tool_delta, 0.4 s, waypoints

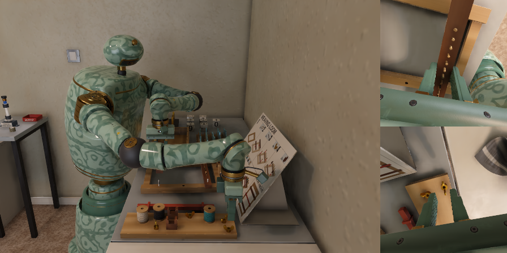R 126 518 717, 1 100 0, -5 0 -100, 24. L -116 484 1067, 0 100 0, -100 0 -4, 25. Base. Camera 602, 0 32 95, 100 -1 0

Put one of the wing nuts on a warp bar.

R497501542501500502500 L495506533500500500475 B500500500
